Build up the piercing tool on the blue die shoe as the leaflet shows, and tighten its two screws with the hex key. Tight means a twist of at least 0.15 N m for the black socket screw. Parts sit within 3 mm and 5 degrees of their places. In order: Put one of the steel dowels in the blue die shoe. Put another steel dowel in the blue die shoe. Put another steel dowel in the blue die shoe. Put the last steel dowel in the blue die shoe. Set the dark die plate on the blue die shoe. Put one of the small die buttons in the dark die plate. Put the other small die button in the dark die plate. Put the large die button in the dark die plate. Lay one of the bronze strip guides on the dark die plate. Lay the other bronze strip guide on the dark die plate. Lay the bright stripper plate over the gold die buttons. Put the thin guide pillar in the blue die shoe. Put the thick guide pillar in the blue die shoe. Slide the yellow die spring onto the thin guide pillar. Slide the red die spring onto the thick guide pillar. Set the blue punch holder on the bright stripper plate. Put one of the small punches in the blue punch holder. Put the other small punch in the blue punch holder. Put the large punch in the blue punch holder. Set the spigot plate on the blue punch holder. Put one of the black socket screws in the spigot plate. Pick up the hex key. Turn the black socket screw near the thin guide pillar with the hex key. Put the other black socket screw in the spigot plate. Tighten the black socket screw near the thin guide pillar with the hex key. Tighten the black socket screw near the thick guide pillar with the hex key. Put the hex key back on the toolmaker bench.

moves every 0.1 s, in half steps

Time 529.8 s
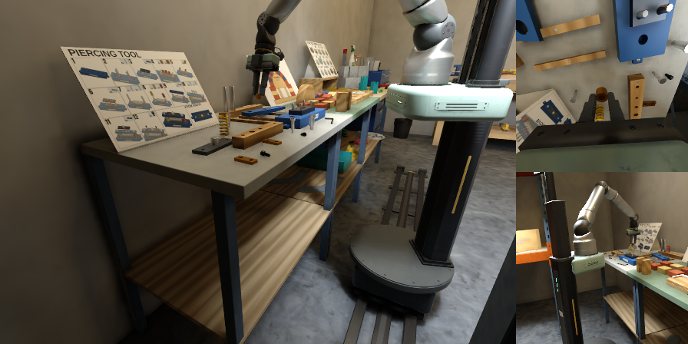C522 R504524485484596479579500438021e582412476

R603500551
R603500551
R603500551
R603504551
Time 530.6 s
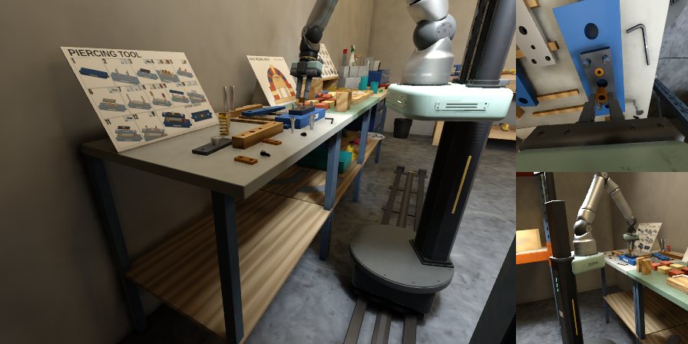C522 R546532506484597479579500439021e597399491

R509526506
hold
hold
hold
hold
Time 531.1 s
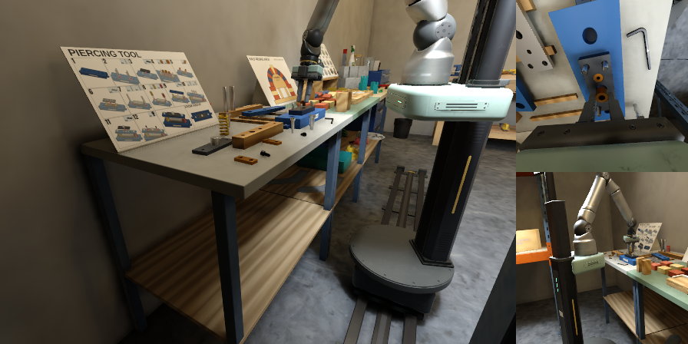C522 R547534506485597479579500439021e595400493

hold
hold
R500508500
R498518498
R498518498
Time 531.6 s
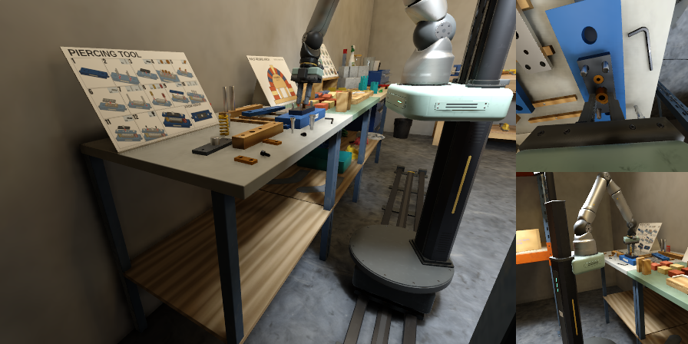C522 R546536506485597479579500439021e594401493

R500514500
hold
R500502500
hold
hold
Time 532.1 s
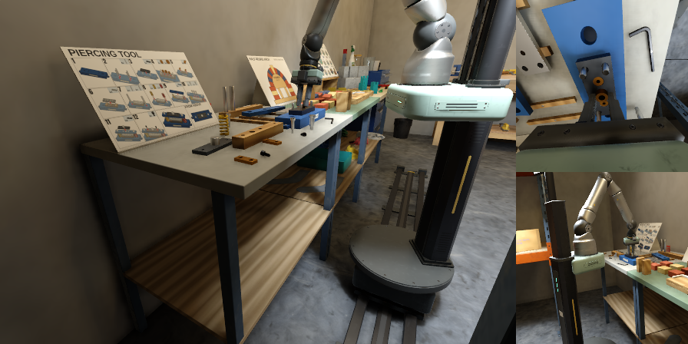C522 R546538506485597479579500439021e592402494

R500504500
R500506500
hold
R500502500
hold
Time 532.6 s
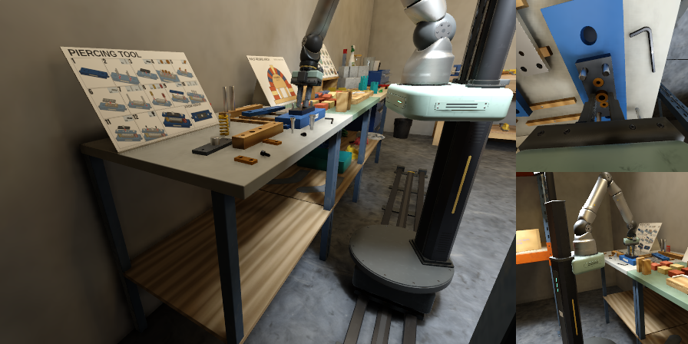C522 R546538506485597479579500439021e592402494

hold
R500500500500500500523
hold
hold
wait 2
